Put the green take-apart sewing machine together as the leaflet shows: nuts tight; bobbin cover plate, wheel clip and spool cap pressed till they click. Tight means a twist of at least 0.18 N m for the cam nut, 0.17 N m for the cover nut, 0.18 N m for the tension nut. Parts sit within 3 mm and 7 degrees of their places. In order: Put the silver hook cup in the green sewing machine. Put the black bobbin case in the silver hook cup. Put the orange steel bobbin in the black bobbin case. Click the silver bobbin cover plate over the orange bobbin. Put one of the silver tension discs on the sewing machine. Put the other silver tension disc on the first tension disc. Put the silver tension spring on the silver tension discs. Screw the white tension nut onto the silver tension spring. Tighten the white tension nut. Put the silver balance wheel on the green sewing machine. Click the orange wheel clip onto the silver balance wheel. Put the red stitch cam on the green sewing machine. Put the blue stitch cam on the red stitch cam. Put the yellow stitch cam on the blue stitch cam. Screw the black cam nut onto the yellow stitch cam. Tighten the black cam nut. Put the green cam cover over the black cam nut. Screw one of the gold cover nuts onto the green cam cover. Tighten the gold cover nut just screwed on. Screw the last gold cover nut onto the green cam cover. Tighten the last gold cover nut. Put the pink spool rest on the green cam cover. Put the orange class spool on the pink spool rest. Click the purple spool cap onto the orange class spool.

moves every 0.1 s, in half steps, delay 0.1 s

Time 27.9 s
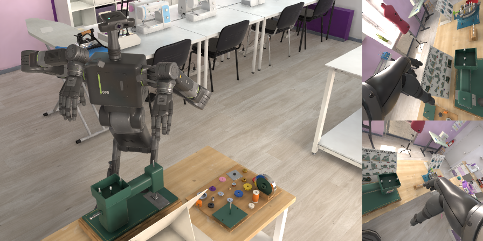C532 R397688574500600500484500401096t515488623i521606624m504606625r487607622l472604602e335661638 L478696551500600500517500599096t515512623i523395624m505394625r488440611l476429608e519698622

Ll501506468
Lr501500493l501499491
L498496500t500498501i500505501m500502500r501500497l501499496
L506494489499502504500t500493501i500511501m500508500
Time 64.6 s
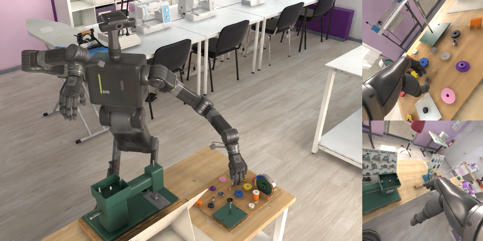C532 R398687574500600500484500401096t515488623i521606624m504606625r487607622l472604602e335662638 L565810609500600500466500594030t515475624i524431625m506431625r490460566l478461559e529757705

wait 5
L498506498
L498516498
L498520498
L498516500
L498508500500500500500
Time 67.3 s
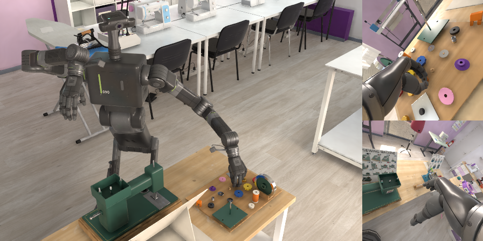C532 R397687574500600500484500401096t515488623i521606624m504606625r487607622l472604602e335662638 L565815609500600500467500594013t515467624i524440625m506438625r490460560l479460555e529758704

L494482499t501490497m500504498r500499497l500499498
L488468500i499506498l500499498
L465456499502502500500
L439452501506506501500t501490497r499499499l500499499
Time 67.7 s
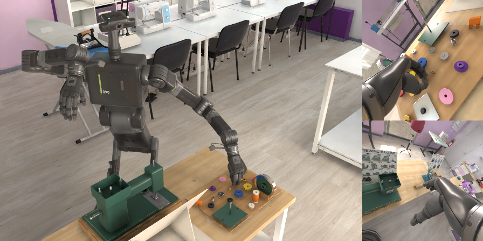C532 R398687574500600500484500401096t515488623i521606624m504606625r487607622l472604602e335662638 L564811609500600500467500594012t515466624i524440625m507438625r490459557l479459552e529757704

L417450503508512501500
L402448505510516502500t501488496i499507498m499505498r499499499l500499499
L392450507512520502500r500499499
L390452509514522502500t502487496
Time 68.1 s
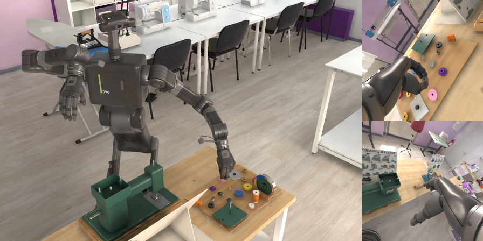C532 R397687574500600500484500401096t515488623i521606624m504606625r487607622l472604602e335662638 L547801610500600505474495597012t515466624i524441625m506438625r490458557l478458551e529756707

L386456509514522502500r500499499
L384462510514520502500e520484483
L382468510512516500500
L380472510510514498500
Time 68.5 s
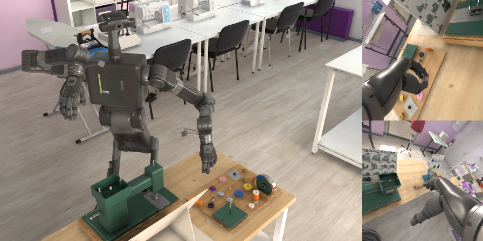C532 R397687574500600500484500401096t515488623i521606624m504606625r487607622l472604602e335662638 L525793612501599515488486598011t515466624i524441625m506439624r490457556l478458551e532753706

L380476508505510495500
L379482504503506493500i499506498m500505498
L378488499501500492500t500497499
L382494494499496492500t499509504i501495502m501497503r500503510l501503509
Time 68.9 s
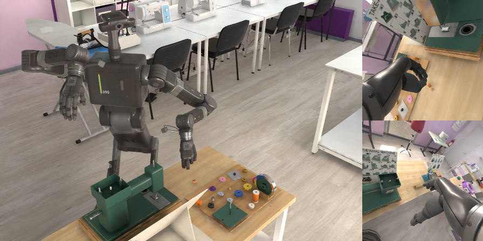C532 R397687574500600500484500401096t515488623i521606624m504606625r487607622l472604602e335662638 L501789613506598518493483598000t516456621i523446624m506444622r490457556l478458551e533754698

L422498494497494494500t499507503i500497501m501496502
L465500497t499509503i500496501m500497502r500503506l501503505
Lm500500501r500500502l500500502
Lr500499501
